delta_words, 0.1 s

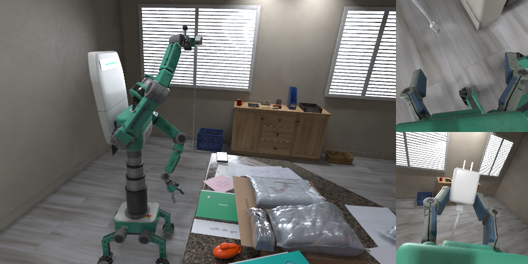R -6 -21 1583, 51 0 86, 86 0 -51, 40. L -108 1182 1613, 58 77 -28, -44 0 -90, 116. Base. Camera 1655, 1 35 94, 100 -4 0

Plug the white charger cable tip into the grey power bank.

R right 0 close 9 B500500500
